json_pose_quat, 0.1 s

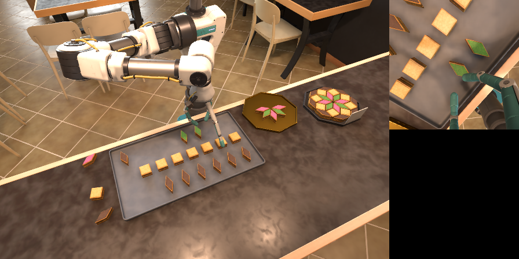R 430 -185 62, 0 1 -100, -100 -5 0, 111, tips 0 -138 177, 21 12 200, -21 12 200. Base. Camera 950 -452 721, -59 26 -77, 44 90 -4
{"arm": {"position": [0.430, -0.185, 0.062], "rotation": [0.004, -0.723, 0.691, 0.005], "gripper": 0.111, "thumb": [0.000, -0.138, 0.177], "index": [0.021, 0.012, 0.200], "middle": [-0.021, 0.012, 0.200]}, "base": [0.000, 0.000, 0.000]}

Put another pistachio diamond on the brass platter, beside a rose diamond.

{"arm": {"position": [0.428, -0.207, 0.049], "rotation": [0.000, -0.689, 0.725, 0.003], "thumb": [0.000, -0.137, 0.178], "index": [0.020, 0.012, 0.200], "middle": [-0.020, 0.012, 0.199]}}
